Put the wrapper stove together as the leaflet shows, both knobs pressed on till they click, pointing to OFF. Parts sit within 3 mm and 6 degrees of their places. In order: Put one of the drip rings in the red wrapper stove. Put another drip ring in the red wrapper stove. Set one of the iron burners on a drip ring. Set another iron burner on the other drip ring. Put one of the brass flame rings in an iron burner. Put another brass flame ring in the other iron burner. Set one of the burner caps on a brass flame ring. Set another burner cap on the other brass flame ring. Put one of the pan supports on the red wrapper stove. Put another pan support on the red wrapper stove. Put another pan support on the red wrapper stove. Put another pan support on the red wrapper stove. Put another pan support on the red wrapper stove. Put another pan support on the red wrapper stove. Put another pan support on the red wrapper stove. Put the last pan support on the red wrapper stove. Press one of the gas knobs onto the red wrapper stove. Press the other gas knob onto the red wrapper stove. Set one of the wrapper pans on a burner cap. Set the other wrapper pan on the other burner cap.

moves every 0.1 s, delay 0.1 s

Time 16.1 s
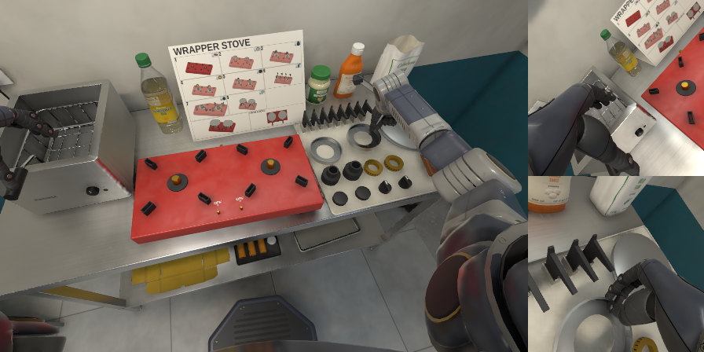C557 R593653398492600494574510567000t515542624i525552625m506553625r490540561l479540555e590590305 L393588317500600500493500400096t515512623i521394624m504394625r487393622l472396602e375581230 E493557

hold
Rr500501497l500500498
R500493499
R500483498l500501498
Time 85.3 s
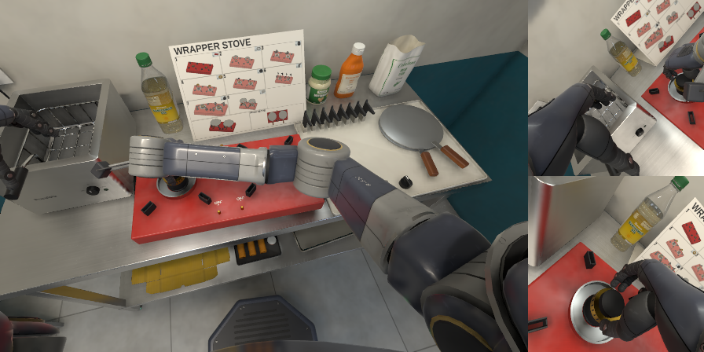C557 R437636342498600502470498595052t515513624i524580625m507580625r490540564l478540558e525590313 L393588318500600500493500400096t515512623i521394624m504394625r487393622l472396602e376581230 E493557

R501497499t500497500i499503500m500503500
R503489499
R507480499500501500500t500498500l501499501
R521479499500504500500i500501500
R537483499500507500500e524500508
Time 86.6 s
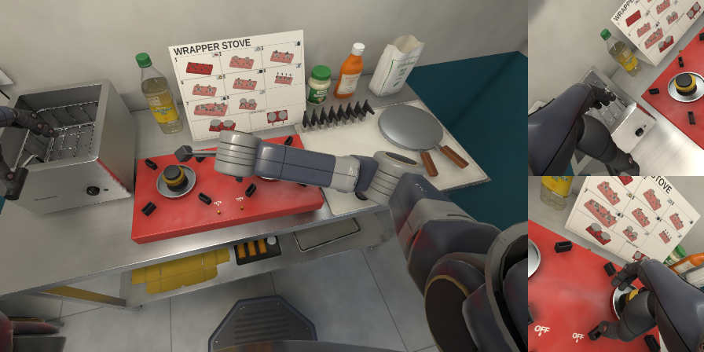C557 R487630341499600503502497600058t515510625i523583625m507583625r490541566l479539560e563600311 L393588318500600500493500400096t515512623i521394624m504394625r487393622l472396602e376581230 E493557

R566511498500512499500e548511468
R565514498500511499500e545510462
R563518498499511499500e543508458
R563520498499512500500e540504455
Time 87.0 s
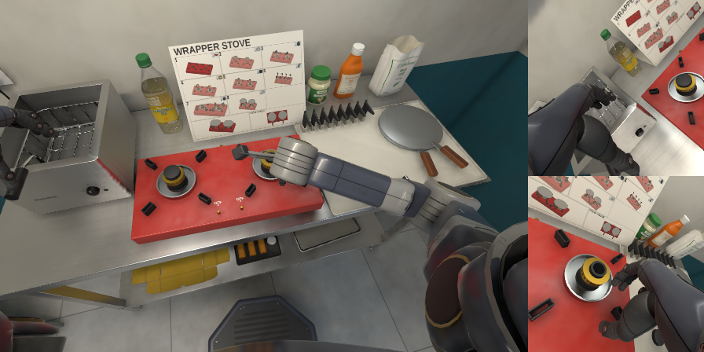C557 R516634341500600502519498598058t515510625i523583625m507583625r490541566l479539560e585605297 L393588318500600500492500400096t515512623i521394624m504394625r487393622l472396602e375581230 E493557

R563520499500512500500e536500453
R563520499500511499500e531497453
R563520498500511499500e527493455
R562520498500512499500e522492458
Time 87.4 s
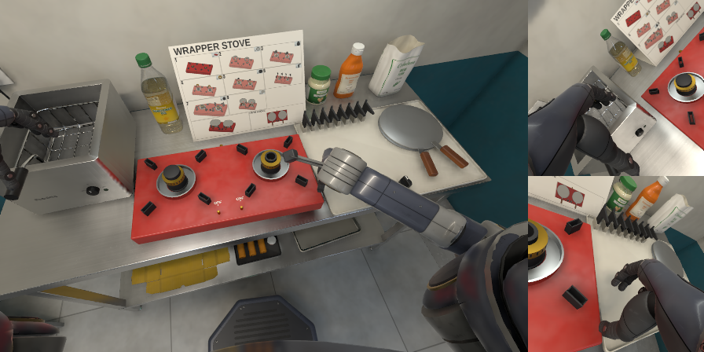C557 R544643341500600502536498593058t515510625i523583625m507583625r490541566l479539560e601606276 L393588318500600500493500400096t515512623i521394624m504394625r487393622l472396602e375581230 E493557

R557520498500511500500e516492463
R550519499500509500500
R537516499500507500500
R523512499500504500500
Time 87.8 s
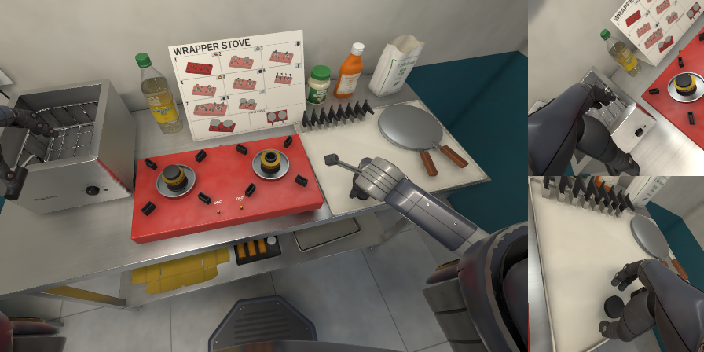C557 R566651340500600502550498587058t515510625i523583625m507583625r490541566l479539560e609602259 L393588318500600500493500400096t515512623i521394624m504394625r487393622l472396602e375581230 E493557

R511506499500502499500
hold
hold
hold
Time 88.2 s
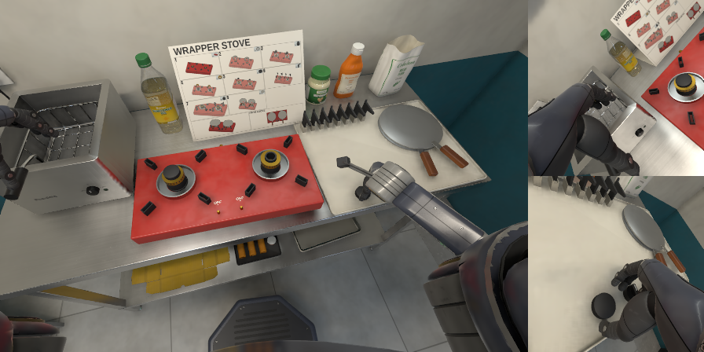C557 R575656340501600501554498584058t515510625i523583625m507583625r490541566l479539560e610602255 L393588318500600500493500400096t515512623i521394624m504394625r487393622l472396602e375581230 E493557

hold
hold
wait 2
R499506500
R499512500t500501500
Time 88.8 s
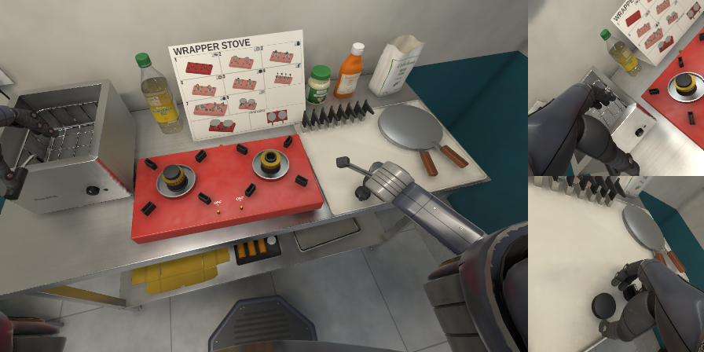C557 R575656340501600501554498584058t515510625i523583625m507583625r490541566l479539560e610602255 L393588318500600500493500400096t515512623i521394624m504394625r487393622l472396602e375581230 E493557

R499513499t500506500i500497500m500497500r500500499l500500499
R500511499501500500500t500501500i500499500m500499500r500499500l500500499
R500506499t500507500i500496500m500496500r500500499
Rt500499500i501500500m499500500r500500501l500500501
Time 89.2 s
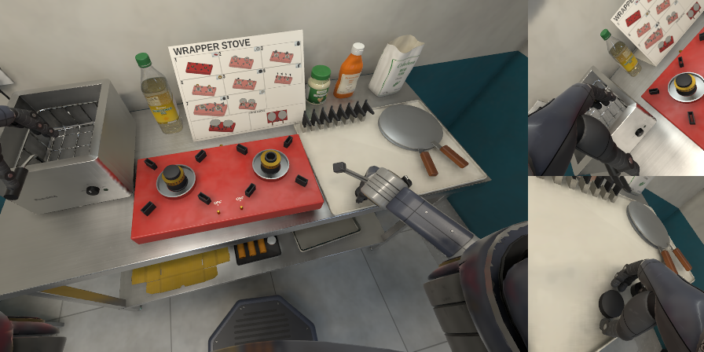C557 R574661341501600502554498584053t515513625i523581625m507582625r490540566l479539559e608604255 L393588318500600500493500400096t515512623i521394624m504394625r487393622l472396602e375581230 E493557

Rm499500500
R501500499t500503500i500496500m500496500
hold
Ri500495500m501495500
Rt500504500i500495500m500495500
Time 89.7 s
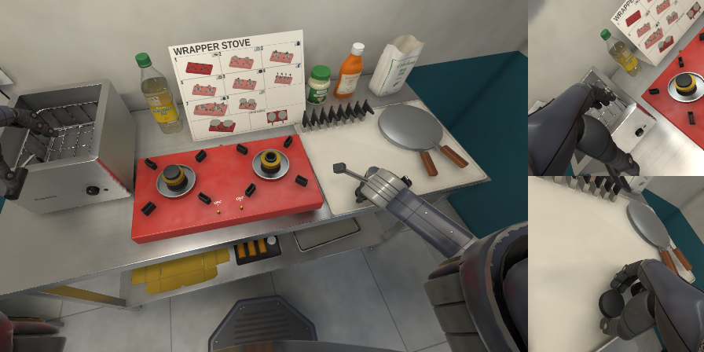C557 R574661341501600502554498584047t515516625i524577625m506578625r490540566l479539560e608604255 L393588318500600500493500400096t515512623i521394624m504394625r487393622l472396602e375581230 E493557

Rt500504500i500495500m500495500
Rt500504500i500495500m500495500
Rt500500499i500495500m500500499
Rt500504499i500499500m500498499l500500499
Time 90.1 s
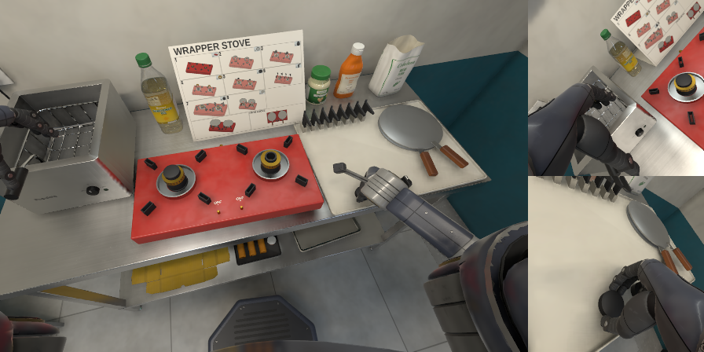C557 R574661341501600502554498584040t515518625i524572625m506573626r490540566l479539560e608604255 L393588318500600500493500400096t515512623i521394624m504394625r487393622l472396602e375581230 E493557

Rt501511498i499497499m500495498r500500498l500500498
Rt501518497i499494498m500492498r500500497l501500497
Rt501519496i499492498m500492498
Rm500491498r500500497l501501497
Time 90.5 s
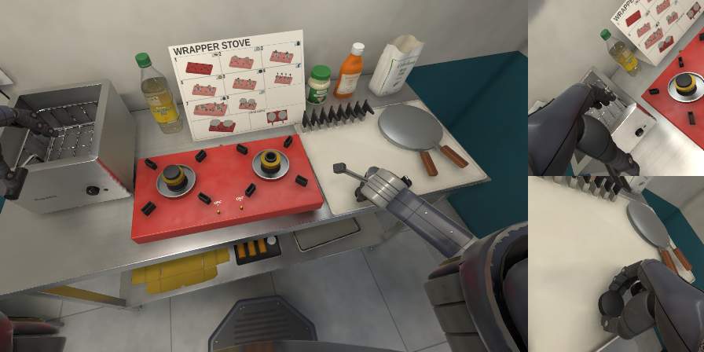C557 R574661341501600502554498584038t515519624i524572625m506573625r490540565l479539559e608604255 L393588318500600500493500400096t515512623i521394624m504394625r487393622l472396602e375581230 E493557

R500498499t501517497r500500497
R500490499r500500497l500500498
R501482499r500500497l500500498e506492504
R501479499
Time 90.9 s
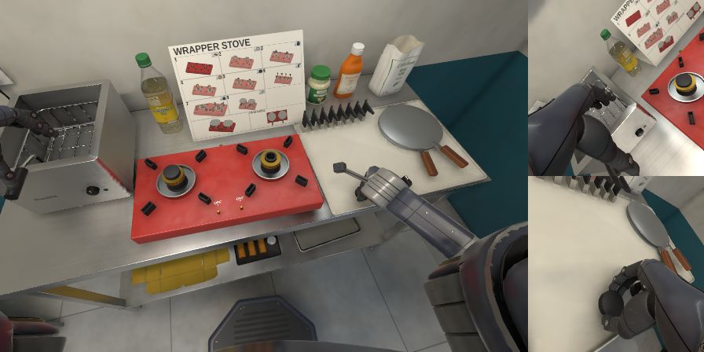C557 R574660340501600502554498584037t515520624i524571625m507572625r490540561l479540555e608604255 L393588318500600500493500400096t515512623i521394624m504394625r487393622l472396602e375581230 E493557

R500482499r500501497l500501498
R500489499
hold
Rr499501498l500501498
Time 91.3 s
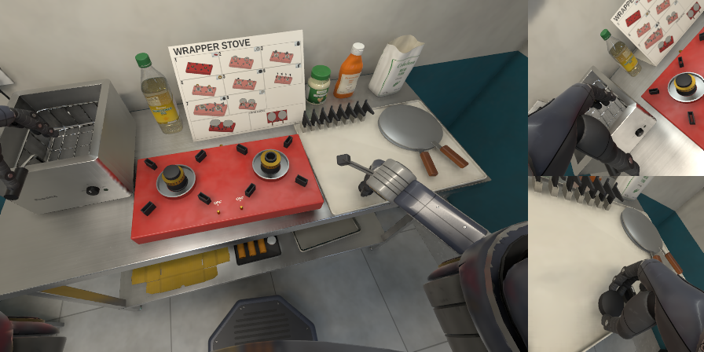C557 R574653340501600502554498584037t515520624i524571625m507572625r490541558l479540553e610601256 L393588318500600500493500400096t515512623i521394624m504394625r487393622l472396602e375581230 E493557

hold
R499499500500499500500
R491496501500497500500m499491497r500502499
R480492503500495500500
R466487507500492501500
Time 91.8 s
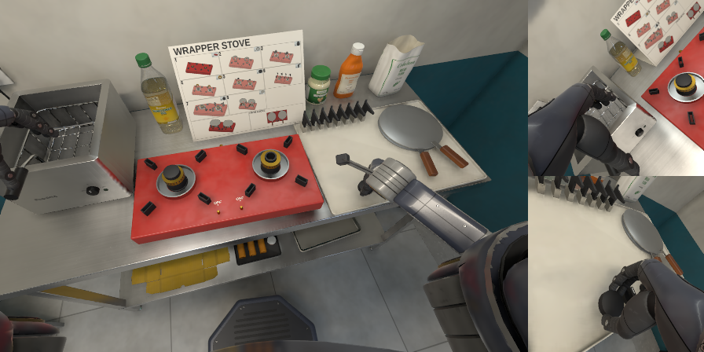C557 R573652341501600502552498585037t515520624i524571625m506572625r490542556l478541551e610601257 L393588318500600500493500400096t515512623i521394624m504394625r487393622l472396602e375581230 E493557

R454482510500489500500e491502536
R447479511500487500500e488500545
R444478512500486500500e483499548
R442478512500485500500e478498549
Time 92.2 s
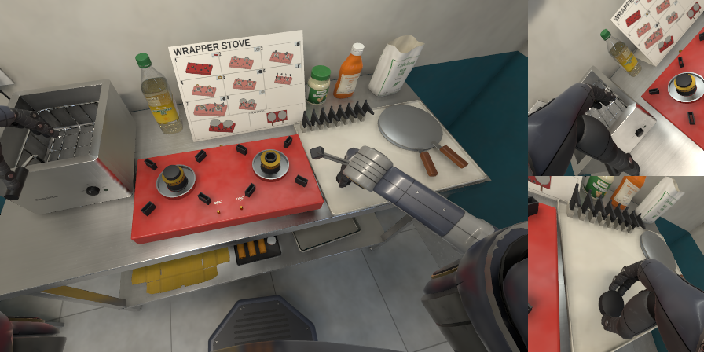C557 R554645345501600502538498592037t515520624i524571625m506572625r490543556l478541551e606602272 L393588318500600500493500400096t515512623i521394624m504394625r487393622l472396602e375581230 E493557

R442478512500485500500e474495549
R442478512500485500500e471492548
R443479512500486501500e469488545
R446484511500487501500e468488538
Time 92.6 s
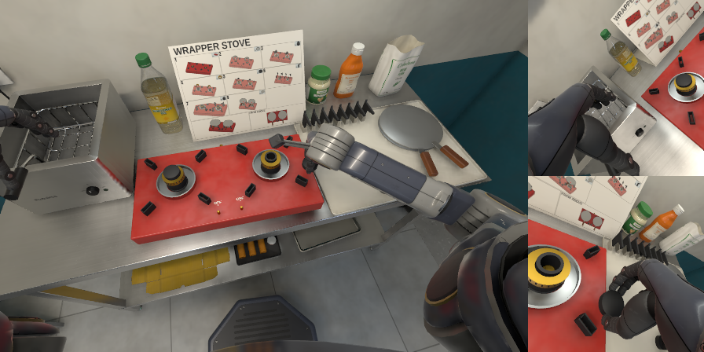C557 R528635351501600501516499599037t515520624i524571625m506572625r490543556l478541551e595600294 L393588318500600500493500400096t515512623i521394624m504394625r487393622l472396602e375581230 E493557

R452490509501488500500e470490530
R464497507501490501500
R477501504501494501500
R491501501501497500500
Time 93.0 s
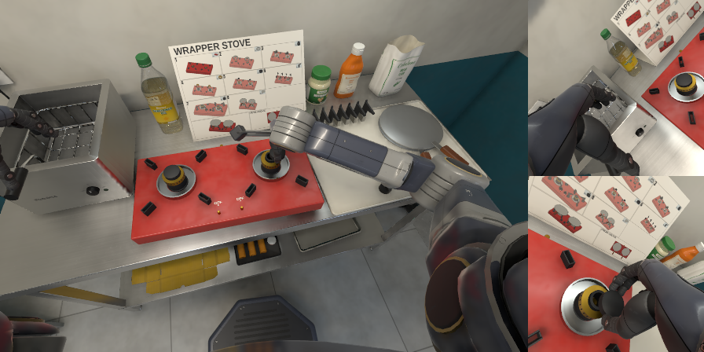C557 R507631355500600501498499600037t515520624i524571625m506572625r490543556l478541551e582596307 L393588318500600500493500400096t515512623i521394624m504394625r487393622l472396602e376581230 E493557

R499500500
R502500500500500501500
hold
R501500499
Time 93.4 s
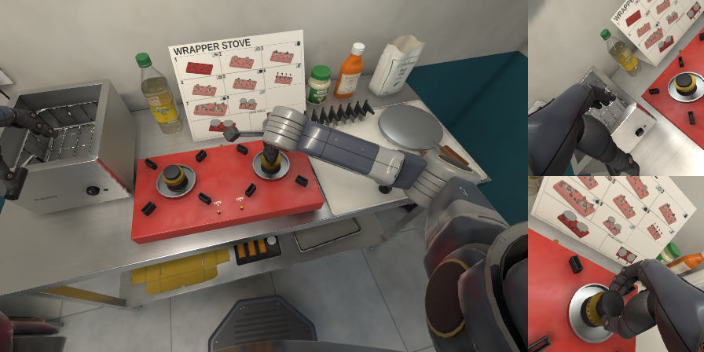C557 R504631356500600502495498600037t515520624i524571625m506572625r490543556l478541551e580596308 L393588318500600500493500400096t515512623i521394624m504394625r487393622l472396602e376581230 E493557

R501504498
R502508498
R502508499500501500500
R501508498t501513498i499494499m500493498
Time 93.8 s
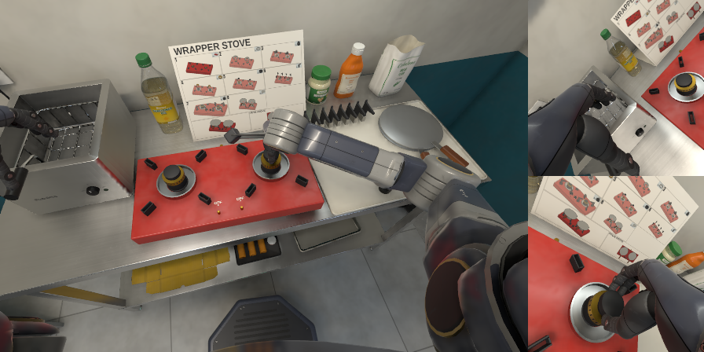C557 R504634356500600502496498600037t515520624i524571625m506572625r490543556l478541551e580597307 L393588318500600500493500400096t515512623i521394624m504394625r487393622l472396602e376581230 E493557

R501505498t500504500i500498500m500498500
Rt500499500i500501500m500501500
Rt500498500i500502500m500503500
Rt500497500i500504500m500504500
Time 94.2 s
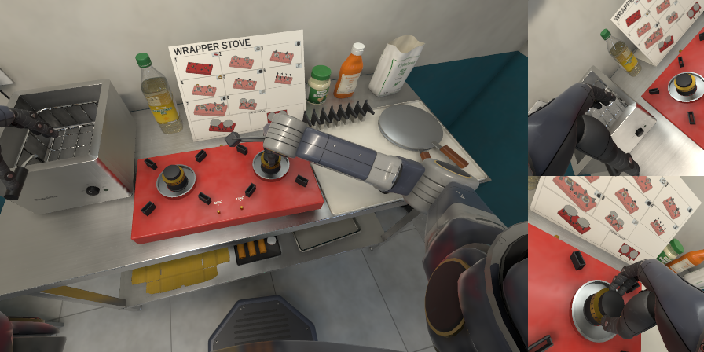C557 R504636356500600502496498600039t515518625i524572625m506573625r490543556l478541551e580598306 L393588318500600500493500400096t515512623i521394624m504394625r487393622l472396602e376581230 E493557

Rt500496500i500505500m500504500
Rt500496500i500506500m500505500r500498504l500500503
Rr500499503l500499503
Ri500503500r500498507l501498506
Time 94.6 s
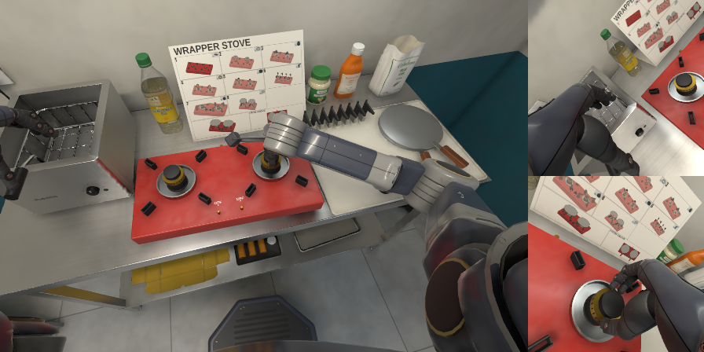C557 R504636356500600502496498600046t515515625i524576625m506577625r490543556l478541551e580598306 L393588318500600500493500400096t515512623i521394624m504394625r487393622l472396602e376581230 E493557

Rr500499504l500499504
Rr500500504l500500503
Rr500500502l500500502
Rr500500502
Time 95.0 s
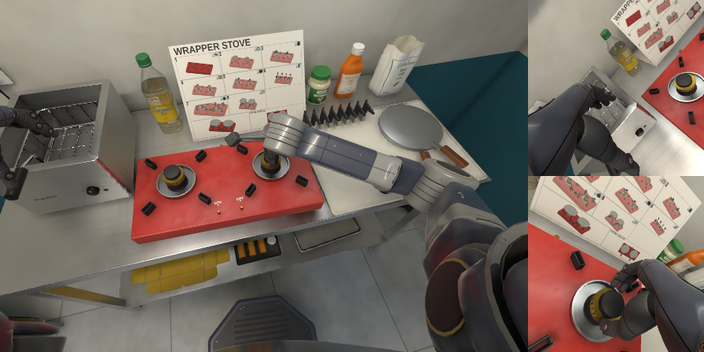C557 R504636356500600502496498600052t515513625i524580625m506580625r490541563l478540557e580598306 L393588318500600500493500400096t515512623i521394624m504394625r487393622l472396602e376581230 E493557

Rr500500502
Rr500500502l501500501
Rr500499501
Rr500499501
hold
R502500499
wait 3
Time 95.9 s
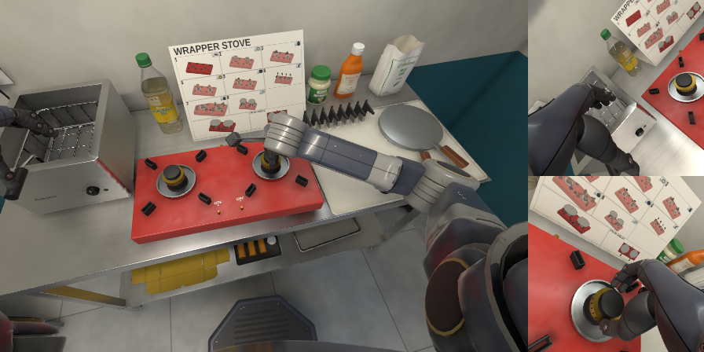C557 R504636356500600502496498600052t515513625i524580625m506580625r490540566l479540559e580598306 L393588318500600500493500400096t515512623i521394624m504394625r487393622l472396602e376581230 E493557

R501489499
R501479499e500489508
R501477499
R501480499
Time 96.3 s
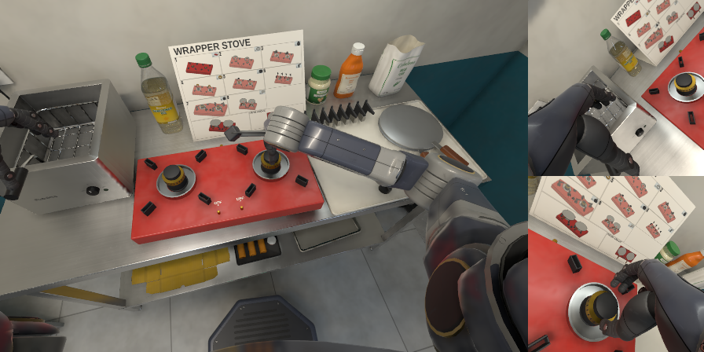C557 R504630356500600502496498600052t515513625i524580625m506580625r490540566l479540559e580596308 L393588318500600500493500400096t515512623i521394624m504394625r487393622l472396602e376581230 E493557

R500488499
hold
hold
hold
B500500504
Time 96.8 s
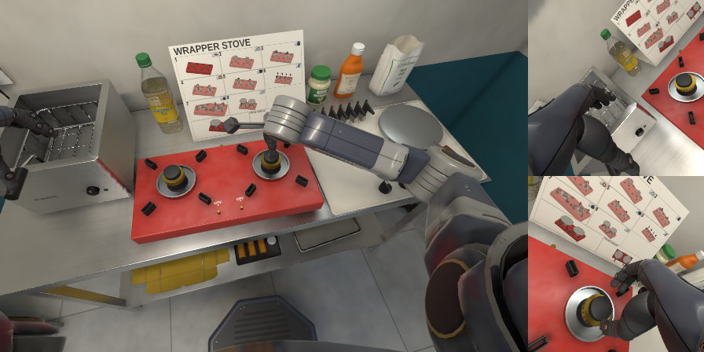C557 R504626356500600502496498600052t515513625i524580625m506580625r490540566l479540559e580594310 L393588318500600500493500400096t515512623i521394624m504394625r487393622l472396602e376581230 E493557

B502499516
B504498533
B505496548
B506496558
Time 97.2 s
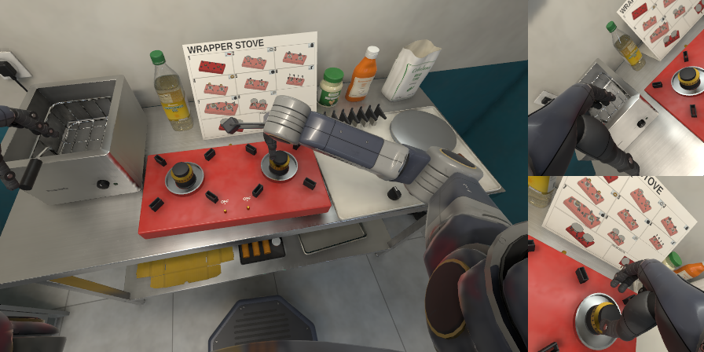C557 R504626356500600502496498600052t515513625i524580625m506580625r490540566l479540559e581594308 L393588318500600500493500400096t515512623i521394624m504394625r487393622l472396602e375581232 E493557

B507496564
B508496565
B507496562
B506496554
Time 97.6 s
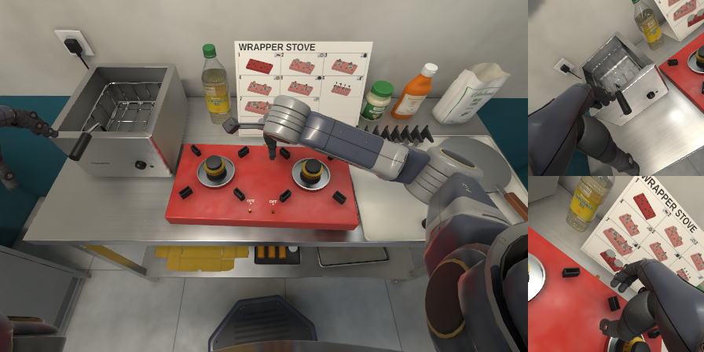C557 R504626356500600501496499600052t515513625i524580625m506580625r490540566l479540559e582594307 L393588318500600500493500400096t515512623i521394624m504394625r487393622l472396602e376581233 E493557

B504497541
B503498526
hold
hold
